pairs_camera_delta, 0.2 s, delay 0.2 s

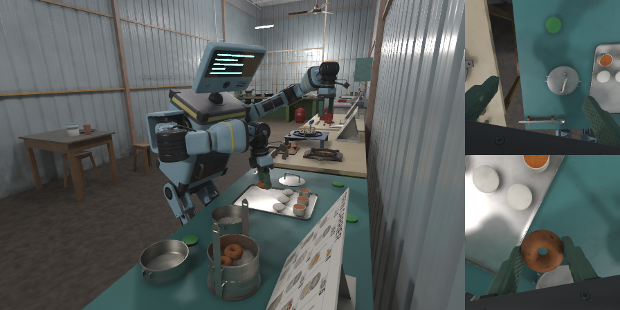R 125 110 988, 16 94 31, 25 27 -93, 51. L 471 -214 1286, 3 96 28, -65 23 -72, 110. Base. Camera 534, -3 -96 -28

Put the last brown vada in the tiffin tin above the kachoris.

R: position x=-27 y=-10 z=-98 rotation rx=+0.1 ry=+11.2 rz=+3.6 grip=-2 | L: position x=+0 y=+1 z=+0 rotation rx=+0.1 ry=+0.0 rz=+0.1 | base forward=+0 left=+0 turn_left=+0.0
